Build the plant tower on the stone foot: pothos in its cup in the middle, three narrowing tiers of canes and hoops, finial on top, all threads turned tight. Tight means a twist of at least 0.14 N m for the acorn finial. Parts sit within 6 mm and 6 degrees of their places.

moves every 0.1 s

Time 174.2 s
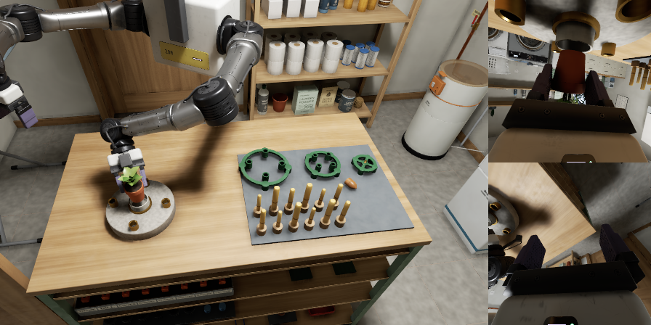C547 R340652431500600500408500539094e321617510 L423691400530564430592500539055e484629427

hold
hold
hold
L501499501
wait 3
L500505499
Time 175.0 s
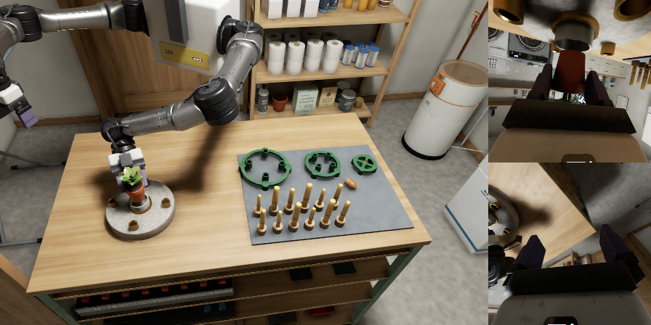C547 R340652431500600500408500539094e321617510 L423691400530564430592500539055e485629427

L500511498
L499515499
L499515500
L499514500
L500513500
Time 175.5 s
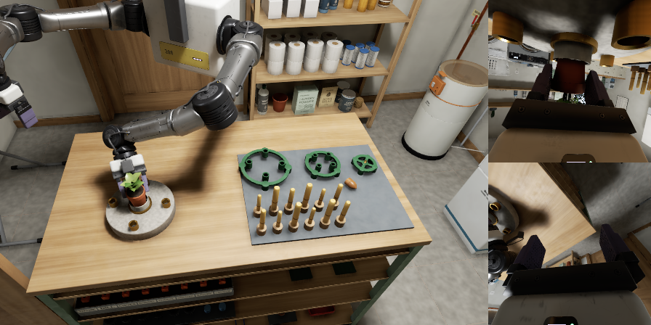C547 R340652431500600500408500539094e321617510 L423697400530564430592500539055e483634428

L500508500
hold
hold
L500501500500500501517
hold
L500501500500500500500
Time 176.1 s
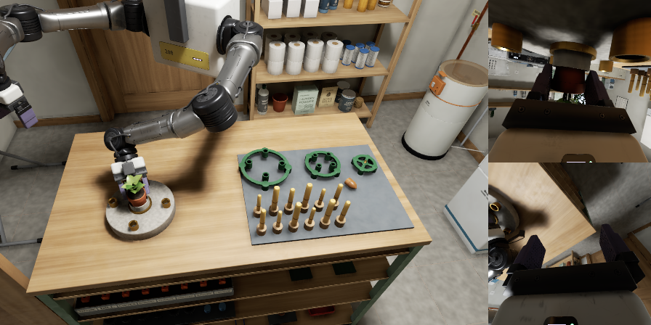C547 R340652431500600500408500539094e321617510 L423699400530564430592500540055e483635428

hold
hold
hold
hold
hold
L497490508
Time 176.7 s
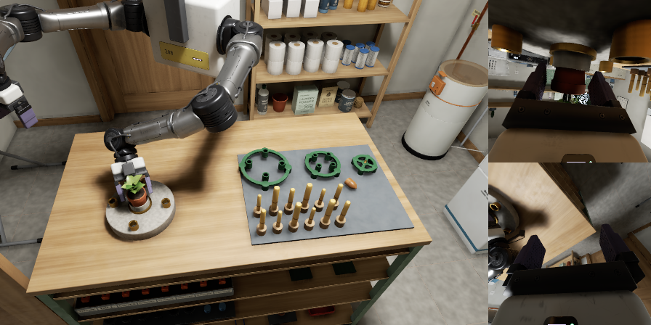C547 R340652431500600500408500539094e321617510 L423700400530564430592500540072e483635428

L493480516
L490471520
L491468520e493478502
L495460514e499473501
L501455507500499501500e503462502
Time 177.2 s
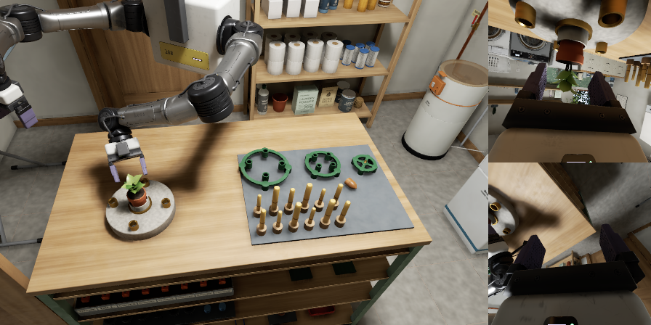C547 R340652431500600500408500539094e321617510 L420685409530564429592500539072e481626428

L513458501502494504500e513460501
L525467498504489507500e522462501
L537483497506485509500e536479497
L545497497506484510461e545494495
L549505497506484510500e551503495
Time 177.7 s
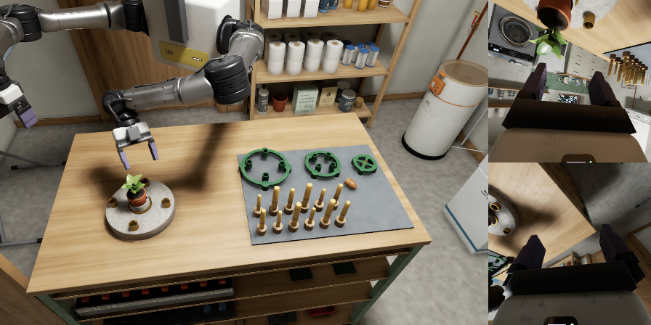C547 R340652431500600500408500539094e321617510 L433672408534573440582508556072e495612428

L550505497506485510500
L549505496506485510500
L549505496506485510500
L549505496506485510500
L549506497506485510500
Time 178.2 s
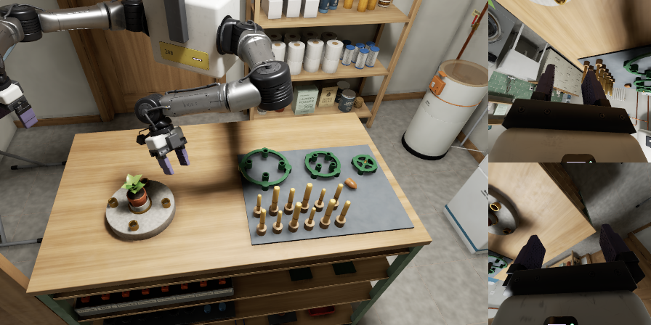C547 R340652431500600500408500539094e321617510 L459674406533584457562515577043e523616428

L549506497506485509500e553505514
L549505497506484510500
L549504496505484510500
L548505497506485510500
L548505497506485510500
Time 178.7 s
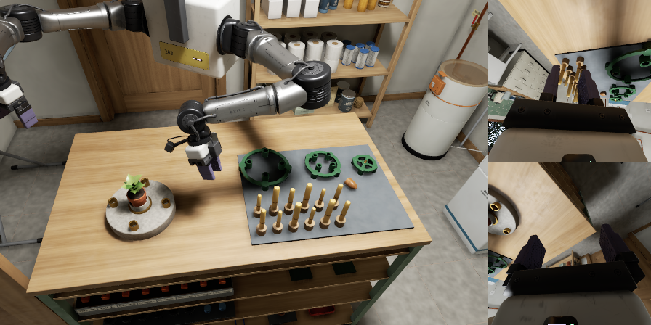C547 R340652431500600500408500539094e321617510 L484677405526593475536515592033e550620438

L548504496506485510500
L548504496505485510500
L548504496505485510500
L547505497506485510500
L547504496506485510500e529504529
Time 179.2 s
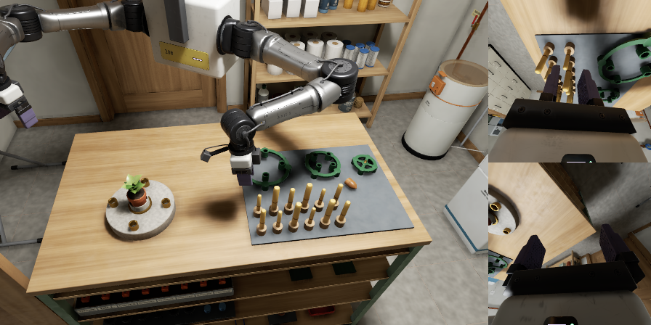C547 R340652431500600500408500539094e321617510 L508679403513599490508509599033e570626452

L547504496506485510500
L545504496505486509500
L534508498504489507500
L521509499502493504500
L509507499501497502500
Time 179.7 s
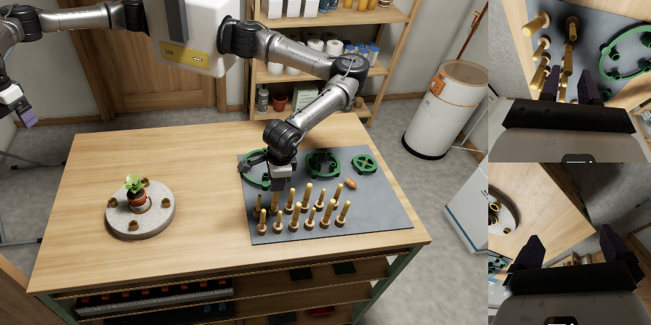C547 R340652431500600500408500539094e321617510 L528682401500600499486501599033e580628464

hold
hold
hold
L499510500
L499520500
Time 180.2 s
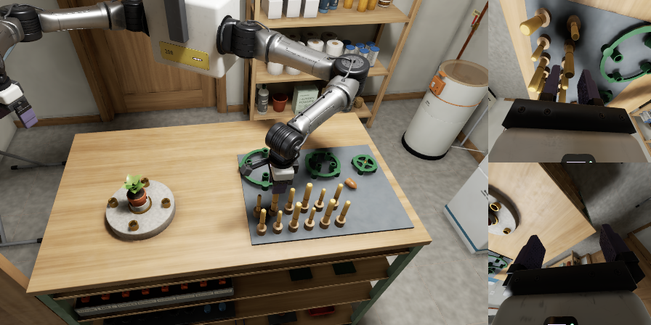C547 R340652431500600500408500539094e321617510 L528686401500600500485500599033e580629464

L499525500
L500521500500500499500
L500513500
L500505500
hold
L500500500500500500467
hold
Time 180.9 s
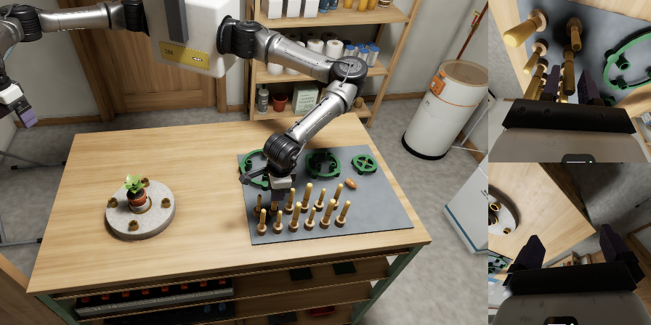C547 R340652431500600500408500539094e321617510 L528693401501600500485500599033e579630463

hold
hold
hold
hold
hold
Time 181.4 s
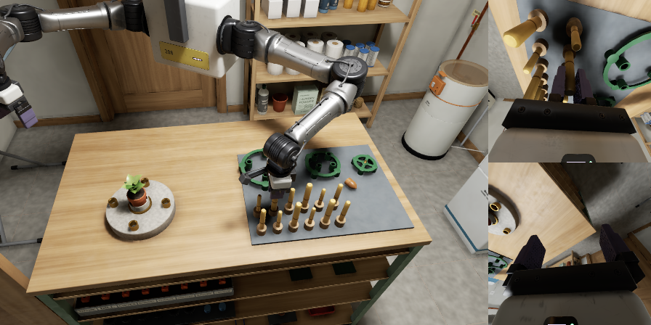C547 R340652431500600500408500539094e321617510 L528693401501600500485500599017e579630462

hold
L500486500
L500471500
L497458500
L493452499
